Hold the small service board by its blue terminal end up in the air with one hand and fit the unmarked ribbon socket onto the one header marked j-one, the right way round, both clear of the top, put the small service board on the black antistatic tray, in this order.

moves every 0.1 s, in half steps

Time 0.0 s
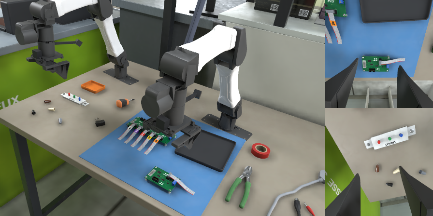C531 R410627507502600502577500436075 L524627412501600502577500436075

R500500500500500500460 L500500500500500500460
R507500492497494500460 L502502496502498506460
R518498481494486499467 L504506489505496514460
R531498471490476497500 L507510479511494524477
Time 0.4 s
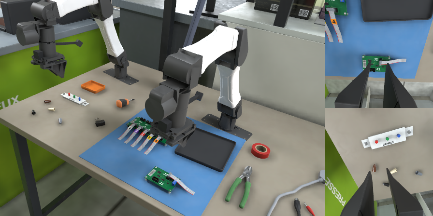C531 R412627505503600500580498441029 L525628411496600505578507437024

R539498462486468498500 L508512474515492532500
R544498458483462498500 L509512473514490535500
R544496458483462498500 L512516473515490536500
R544496458483462498500 L512516473515490536500
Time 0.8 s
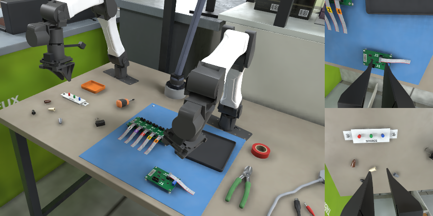C531 R419627498505599491591492460029 L526630406474596513577528443024

R544498458483462498500 L511518471517490538500
R546500459483462498500 L509518470517490538500
R545500457483462498500 L508518471517490538500
R546498454483462498500 L508518471518490536500
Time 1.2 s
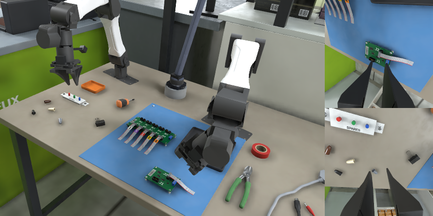C531 R428627490510598482598487486029 L528633400450584520571553453024

R544498453482462499500 L509520470518490536500
R544498453482462499500 L510520467517490538500
R544500453482462499500 L510518467514488537500
R546500454482460499500 L508518468514488537500
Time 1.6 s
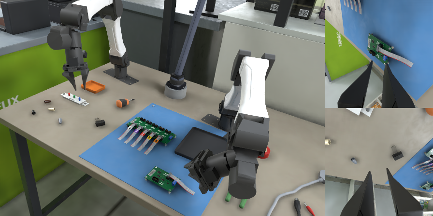C531 R438627479517595473598487517029 L530637394427564525555576467024

R545500457482462499500 L504520469515490536500
R540502461484466499500 L499530476515492532500
R534504466489472499500 L490540487510494523500
R524502476492480499500 L489536496
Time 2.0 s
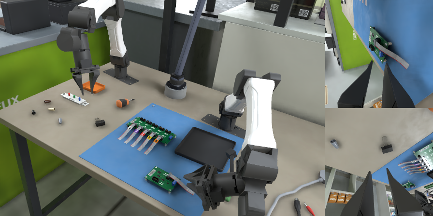C531 R445627472524592469591489539029 L529643390416547526541588476024

L495520496
L499508498501498502500
hold
hold
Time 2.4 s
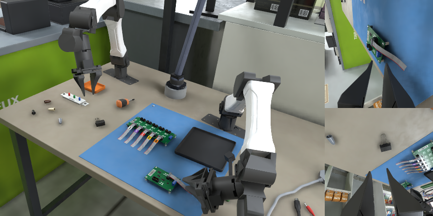C531 R446627472525591468591490541029 L529644389415547525541588476024

R504500495499496498500 L487508503507502502500
R508500491497494500500 L472516507515504503500
R515500486496490501500 L466522509515504503500
R518502481494488499500 L469518512508502504500
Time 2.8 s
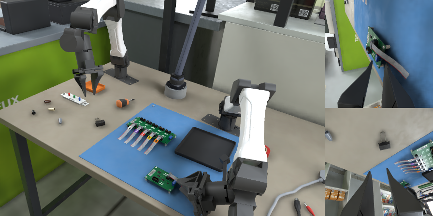C531 R447627470526591468589491546029 L524647391415543530539590481024

R518502478494486499500 L471510512504500505500
R517502476493486501500 L473506514505500509500
R518502478492486499500 L474500515506500511500
R520502480492486499500 L475496514506500511500
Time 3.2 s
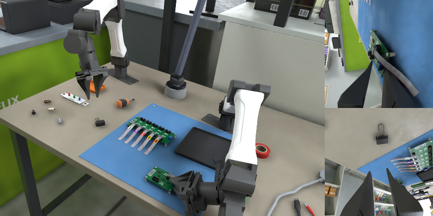C531 R450627467529590466585493553029 L520648393413538531535592484024

R518500481492486499500 L480496510
R518500481493486501500 L489494506
R518500481493486501500 L494486502500500500500
R520502480494486499500 L492472503498500497493
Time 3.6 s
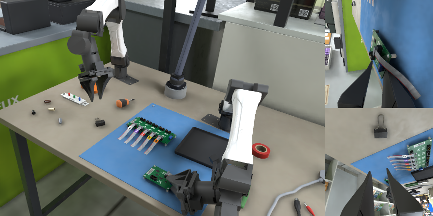C531 R454627463532588465579495561029 L517648394412536532533593485024

R521502478493486498500 L490462503
R522502480492486499500 L488462504496500495483
R521500481492486499500 L491472505
R519502482494488499500 L496484501496500495500
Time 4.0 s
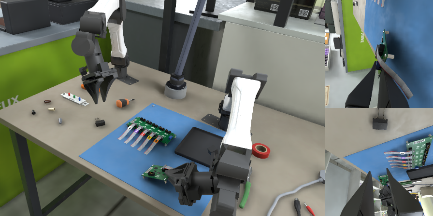C531 R458627460536586463573498569029 L515641395413539531535592483011

R516502485494490499500 L500496500
R513502487496492501500 L500502500
R508502491497494500500 L500502500502500499500
L500502500
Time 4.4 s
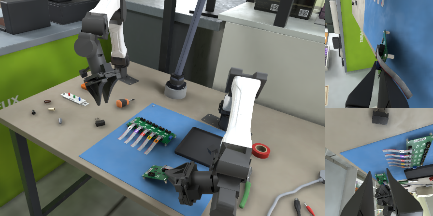C531 R460627458538585463570500572029 L516641395414540531536592484011

hold
hold
L488490514500502500500
L474478528500504500500
L454468548500506500500
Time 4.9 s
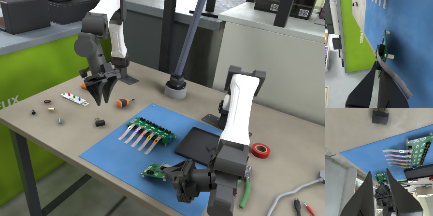C531 R460627458538585463569500572029 L513640397414540532536592483011

L441464561500508500500
L433470570500510500500
L433478573500510500500
L433488573500508500500
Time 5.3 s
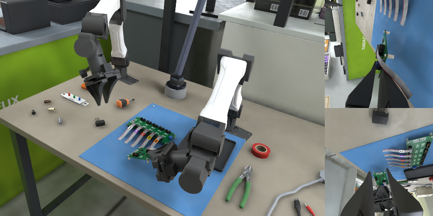C531 R460627458538585463569500572029 L501635410416540537535591480011

R505502496 L431494571501508502500
R508506491 L427498572501510502500
R512512486 L425500573500510500500
R516518482 L425504573500510500500
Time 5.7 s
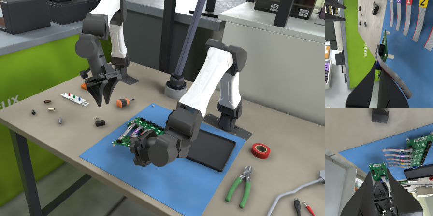C531 R461628457538585463569500572029 L487636424419540543534592479011

R518522478 L427510572500508500500
R520524477 L433518567500508500500
R518524478 L440524562500508500500
R516520482 L454528548500508500500
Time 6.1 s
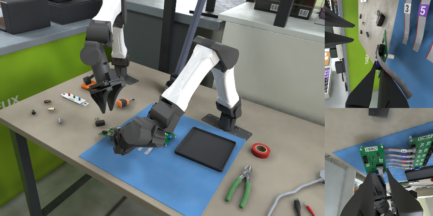C531 R465632453539585463569500572029 L473639437421540547532592476011

R512516486 L468530537
R508510491 L484520522
L495510509
hold
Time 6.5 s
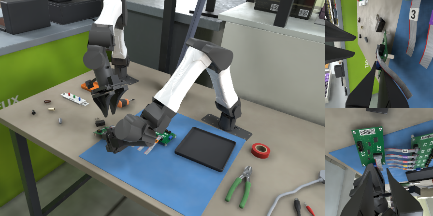C531 R467634451539585463569500572029 L469642442422540549532592476011

hold
R500522497510508497500
R499540496521512494500
R504546495518510496500
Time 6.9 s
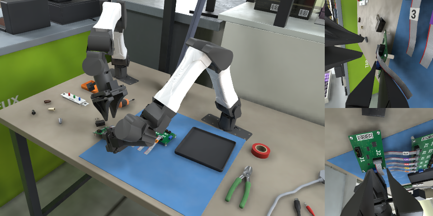C531 R467639451539586468572493569029 L469642442422540549532592476011

R505542496509504498500
R502530496
R502522493
R502516496
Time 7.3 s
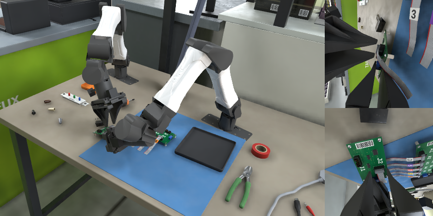C531 R467643450539587469573492568029 L469642442422540549532592476011

hold
hold
hold
R503508500502500499490
hold
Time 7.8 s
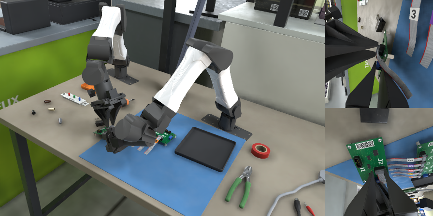C531 R467643450539587469573492567021 L469642442422540549532592476011

hold
hold
R504508499
R508508497
R509508495 L500504503502502499500
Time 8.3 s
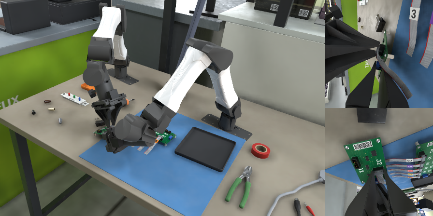C531 R468644450539587469573491568019 L469642442422540548532592476011

R508508497 L501500504503502500500
R508508497 L501496504
R508510497500498500500
R508510497500498500481
hold
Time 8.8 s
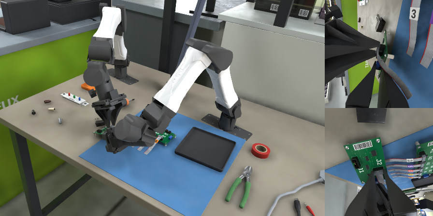C531 R468644450538587469574491567017 L469642442422539549531592476011

hold
hold
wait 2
R505498496497498500500 L503520498498498494500
R499488493496500501500 L507542489493494488500
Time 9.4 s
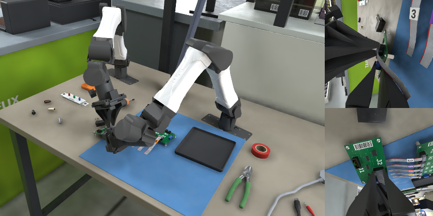C531 R468644450538587469574491567016 L469642441422540548532592476011

R495478491494502502500 L515564486487492480500
R493468491492502503500 L521584481483490472500
R490458487490502503500 L530604477480486465500
R486446488488504504500 L541626471475482458500
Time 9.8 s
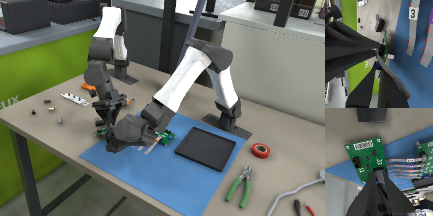C531 R467644449538587468574492567016 L469643441422541547533591475011

R480432488485504507500 L551646465472480451500
R475422487 L558658460467480445500
R477422490 L549642465472480451500
R481426492487504503500 L538620471478482459500
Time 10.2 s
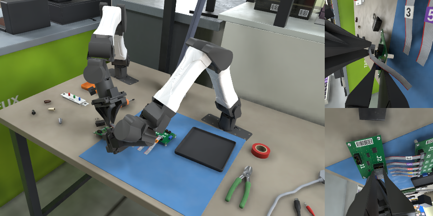C531 R466640450537587468574493567016 L470644440422543546534590473011

R488454494491502502500 L527594479485486468500
R492480503498500501500 L520574487490488475500
R495490509500500500500 L512554493495492481500
R496490508502500499500 L506534498499496488500
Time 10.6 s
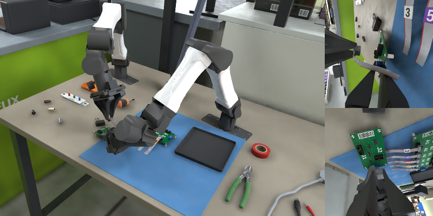C531 R466636450537587467574493567016 L469644441422542547533590473011

R499494506502498499500 L502512503502498496500
R502496506502498499500 L498498507506500501500
R500500503502498499500 L498498507503502500500
R498500501
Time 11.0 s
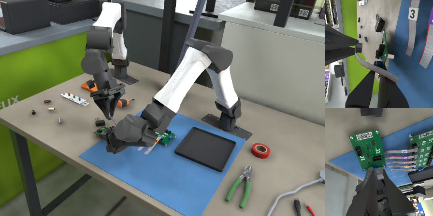C531 R466635451539587469573492568016 L469642442422540549532592476011

hold
hold
R494476512502506499500 L502480506498492501500
R488452527506514498500 L505458514496484505500
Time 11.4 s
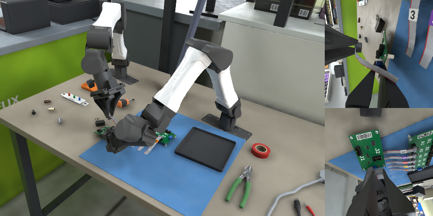C531 R466634452538587470574491567016 L469641442421540547532592476011

R488436543508522497500 L512440526493480508500
R490432549509530495500 L515436532492478509500
R494438548509534495500 L519444538493480508500
R495450539509536495500 L522456541495482506500
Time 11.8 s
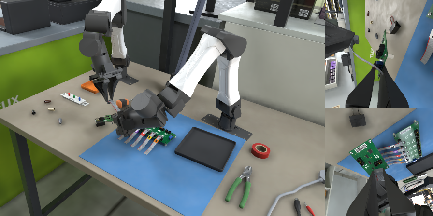C531 R465623461536588469584484552016 L472630448413537534531592476011

R497464532512536496500 L525466542495482506500
R497472525512536496500 L525472542495482506500
R496476521512536496500 L524476540496484505500
R498476517510536497500 L521478540496486505500
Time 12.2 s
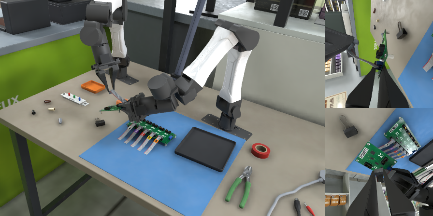C531 R465618467533589469593476529016 L476624456409535521530593477011

R497480512509536498500 L519480538496486505500
R495484506508536497500 L517484535496488505500
R498490504509536495500 L513486530495488506500
R502494503509536495500 L510488525495486506500
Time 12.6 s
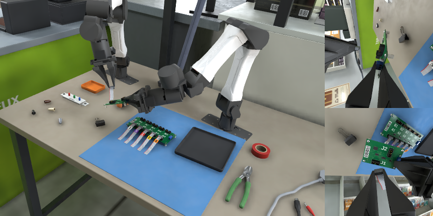C531 R466615469528590468596472504016 L480622462406532512529593477011

R502496503509536495500 L509488521495486506500
R504498502509536495500 L506488518495488506500
R503500500509532495500 L504490512495488506500
R503504500508526497500 L503492508496490505500
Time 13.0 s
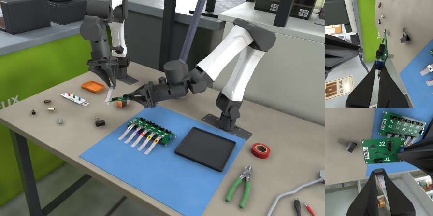C531 R466615469523592468593469479016 L481621466405530502529593477011

R506510498503516498500
R506520495
R505518496
R503512498500500500500
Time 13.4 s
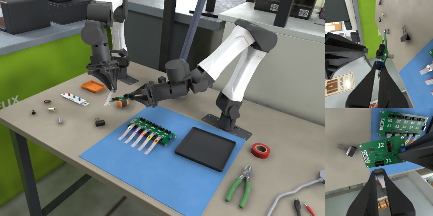C531 R468618468522592468591468472016 L482621466405530500529593477011

hold
R502502499
hold
hold
R500506497498498494500
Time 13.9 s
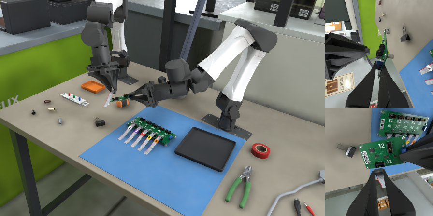C531 R468619468523592468591468472016 L482621466405530500529593477011

R504512495497498490500
R508516494
R507518492 L498490501499500506500
R502520493502500499500 L494476505499502511500
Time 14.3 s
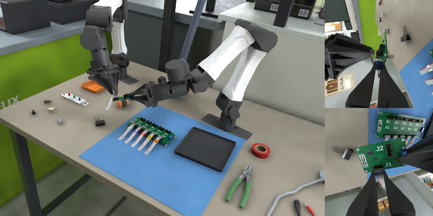C531 R469622467527590467589464473016 L482621466404529500528593477011

R504522495 L489464506497502515500
R502520496 L489462506497502515500
hold
hold
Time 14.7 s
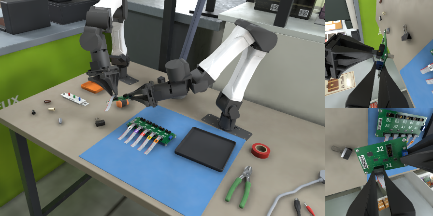C531 R469622466527590466589464474016 L481620466404529499528593477011

R503518490503498500500 L491458515498508517500
R502518480 L490452520499512518500
R500516474498498501500 L492454526499516518500
R498514468491498502500 L496458531501518517500
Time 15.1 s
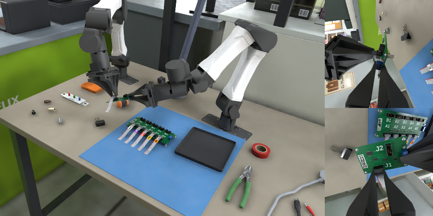C531 R469622465527591468589464474016 L481621466404529499528593477011

R498510471 L495456532
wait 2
R502520486497498502500 L486422524496514531500
R505528496504498502500 L478388517492514545500
R507538499506498501500 L479354522487516558500
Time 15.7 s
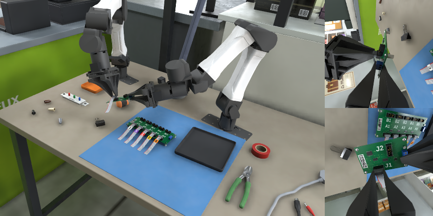C531 R469623465527591468590464474016 L481620465404528499528593477011

R510546500508498501500 L480318526484520571500
R512556499 L481286535480524584500
R513562500513496500500 L484252545477528597500
R515570503514496502500 L492224555471532609500
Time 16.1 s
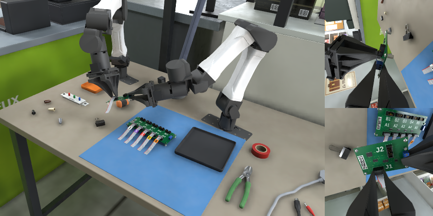C531 R469623465527590467590464475016 L481618465403525499524594477011

R515578506517496502500 L502196564467536620500
R516586505520496502500 L513166576462540634500
R518592506521494501500 L521142585458544642500
L521150582459544639500
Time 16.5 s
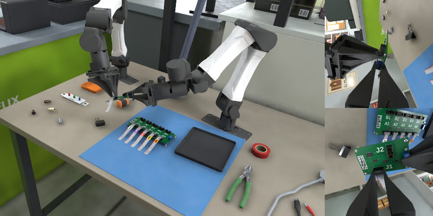C531 R469623465527590466590464475016 L480616465403522499522595477011

R518592506 L517168578461542632500
R518586506521496501500 L508196569465538618500
R515578506518496501500 L497224558470534607500
R514570505516496501500 L488256550474530594500
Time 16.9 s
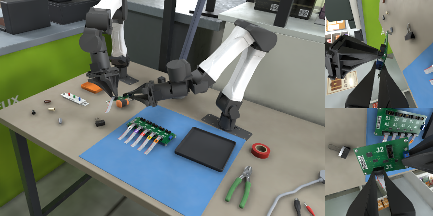C531 R469623465527590466590463475016 L481618465403524499523594477011

R512562506 L482290542479526580500
R509552505514498502500 L480320533483520566500
R509546505511498501500 L478354524486516554500
R506538505 L481388518491512540500
R504528505508498501500 L484420512494510528500
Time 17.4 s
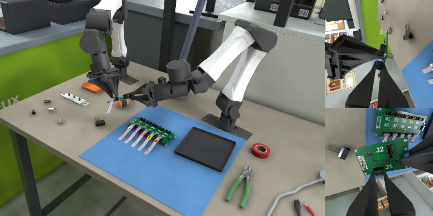C531 R469623465528590466589463475016 L481619465404526499526594477011

R502520503507500502500 L492454509497506515500
R500512503504500502500 L501488504500502500500
R498504504503500500500 L511522504503500488500
R498500504501500502500 L519550505504498476500
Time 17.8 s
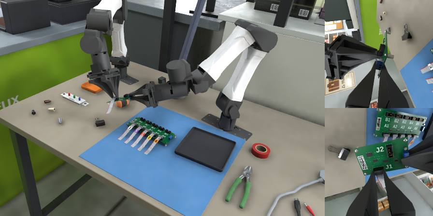C531 R469623465528590466589463474016 L482621465404528498528593477011

R500498503 L521556507506498475500
hold
R496492498497500500500 L520550500506496478500
hold
